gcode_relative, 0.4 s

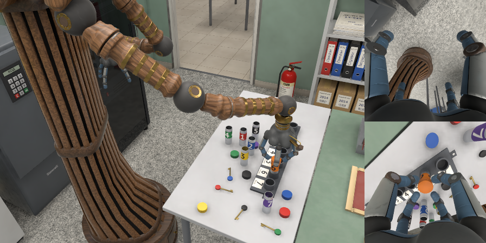R 806 -239 930, 0 0 -100, -95 31 0, 51, tips 0 -35 179, 35 0 179, 0 36 179, -35 0 179. L -47 551 947, 0 0 -100, 38 93 0, 195, tips 0 110 179, 110 0 179, 0 -110 179, -110 0 179. Base. Camera 432 -1241 1937, -3 79 -61, 100 -1 -6

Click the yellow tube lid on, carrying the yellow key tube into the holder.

T1 G91 G1 X0.7 Y-0.1 Z94.4 A0.0 B0.0 C0.0 S49.5
T1 M100 (thumb) 0.0 0.1 0.0
T1 M100 (index) 2.2 0.0 1.0
T1 M100 (middle) 0.0 2.9 1.0
T1 M100 (ring) -0.8 0.0 1.0
T2 G91 G1 X-0.2 Y0.0 Z0.0
